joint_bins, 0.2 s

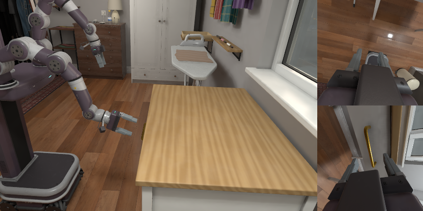R joints 0 63 36 63 0 -52 -90, 683 -183 84, 94 1 -34, 34 0 94, 76. L joints 7 7 11 120 0 26 -3, 425 233 291, 26 3 -97, 6 -100 -2, 49. Torso joints 629. Base. Camera 853 -1153 680, -3 90 -43, 100 5 3

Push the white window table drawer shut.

128 100 148 159 128 106 128 254 128 128 128 128 128 128 128 134 128 128 128 128
